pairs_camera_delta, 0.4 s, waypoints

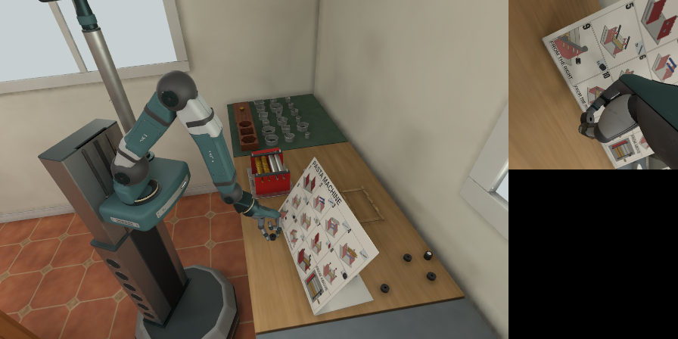R 66 237 982, 18 94 29, 95 -24 20, 8, tips 15 30 124, 17 62 126, 6 44 63. Base. Camera 865, -8 -78 -62

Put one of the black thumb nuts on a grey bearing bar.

position x=+6 y=-21 z=+0 rotation rx=-0.1 ry=+0.0 rz=+0.1 grip=-8 thumb thumb_x=+4 thumb_y=+21 thumb_z=-7 index index_x=+2 index_y=-20 index_z=-7 middle middle_x=+0 middle_y=+1 middle_z=-1
